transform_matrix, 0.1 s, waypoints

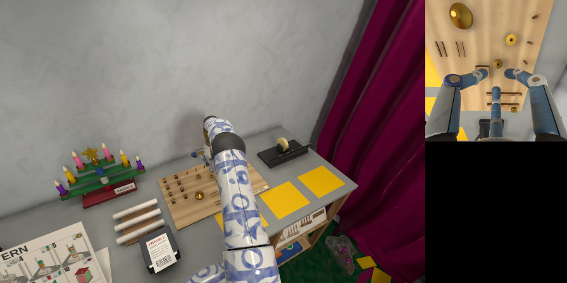R 650 -202 99, -1 0 -100, 87 -49 0, 35, tips 0 -26 147, 22 13 147, -22 13 147. Base. Camera 16 113 857, 68 -34 -65, -45 -89 0
matrix: 0.489 0.872 -0.006 0.650 0.872 -0.489 -0.004 -0.202 -0.006 -0.004 -1.000 0.099; gripper: 0.035; thumb: 0.000 -0.026 0.147; index: 0.022 0.013 0.147; middle: -0.022 0.013 0.147
base: 0.000 0.000 0.000

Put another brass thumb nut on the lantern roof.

matrix: 0.489 0.872 -0.006 0.651 0.872 -0.489 -0.004 -0.203 -0.007 -0.004 -1.000 0.091; thumb: 0.000 -0.025 0.147
base: 0.000 0.001 0.000
